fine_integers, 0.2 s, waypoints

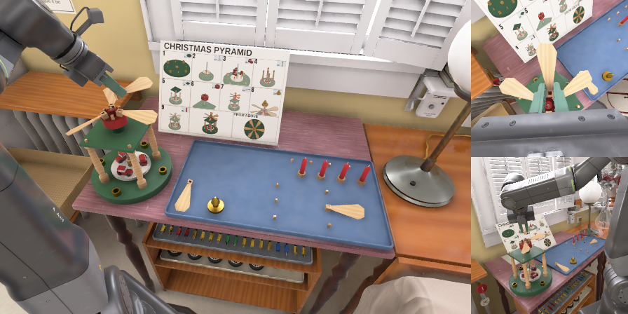R 406 272 280, 49 -11 -86, -16 -99 4, 12. Base. Camera 61 -282 643, 60 38 -70, 54 -84 1
40643,27216,27964,29552,-2169,7924,1218,0,0,0

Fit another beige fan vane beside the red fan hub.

40351,27877,26428,29703,-1991,7884,838,-15,21,1
